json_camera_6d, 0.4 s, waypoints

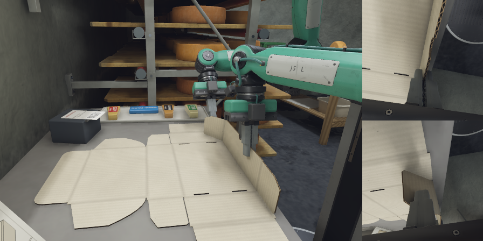R 105 -10 790, 9 95 -29, 99 -5 14, 0. L 162 72 571, 1 99 10, 99 -3 14, 3. Base. Camera 337, 1 -93 -36
{"right": {"position": [0.105, -0.010, 0.790], "rotation": [-0.122, 0.296, 0.947, 0.989, -0.046, 0.142], "gripper": 0.000}, "left": {"position": [0.162, 0.072, 0.571], "rotation": [-0.140, -0.100, 0.985, 0.990, -0.026, 0.138], "gripper": 0.003}, "base": [0.000, 0.000, 0.000]}

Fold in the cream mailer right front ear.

{"right": {"position": [0.082, 0.010, 0.735], "rotation": [-0.121, 0.295, 0.948, 0.989, -0.043, 0.139], "gripper": 0.000}, "left": {"position": [0.165, 0.079, 0.573], "rotation": [-0.138, -0.100, 0.985, 0.990, -0.041, 0.134], "gripper": 0.000}, "base": [0.000, 0.000, 0.000]}
